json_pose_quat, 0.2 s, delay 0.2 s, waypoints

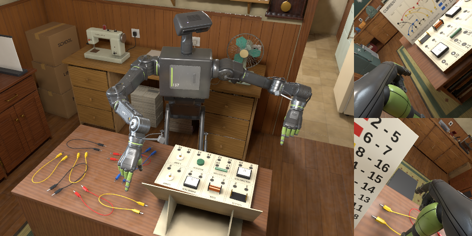R 699 -161 948, 0 -1 -100, 95 -30 0, 72, tips 15 -12 123, 15 105 124, 6 44 75, -10 40 66, -21 39 60. L 382 506 966, -1 -1 -100, -92 39 0, 72, tips 15 12 123, 15 -106 124, 6 -44 74, -10 -40 66, -22 -39 60. Base. Camera 1493 65 1827, -81 -6 -58, -8 100 1
{"right": {"position": [0.699, -0.161, 0.948], "rotation": [0.004, 0.806, 0.592, -0.005], "gripper": 0.072, "thumb": [0.015, -0.012, 0.123], "index": [0.015, 0.105, 0.124], "middle": [0.006, 0.044, 0.075], "ring": [-0.010, 0.040, 0.066], "little": [-0.021, 0.039, 0.060]}, "left": {"position": [0.382, 0.506, 0.966], "rotation": [0.005, 0.553, -0.833, 0.003], "gripper": 0.072, "thumb": [0.015, 0.012, 0.123], "index": [0.015, -0.106, 0.124], "middle": [0.006, -0.044, 0.074], "ring": [-0.010, -0.040, 0.066], "little": [-0.022, -0.039, 0.060]}, "base": [0.000, 0.000, 0.000]}

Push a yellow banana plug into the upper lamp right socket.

{"right": {"position": [0.698, -0.166, 0.948], "rotation": [0.007, 0.803, 0.596, -0.002], "index": [0.015, 0.106, 0.124], "middle": [0.006, 0.044, 0.074], "ring": [-0.010, 0.041, 0.066]}, "left": {"position": [0.381, 0.501, 0.970], "rotation": [0.004, 0.552, -0.834, 0.001], "gripper": 0.071, "index": [0.016, -0.106, 0.124], "middle": [0.006, -0.043, 0.075], "little": [-0.021, -0.039, 0.060]}}
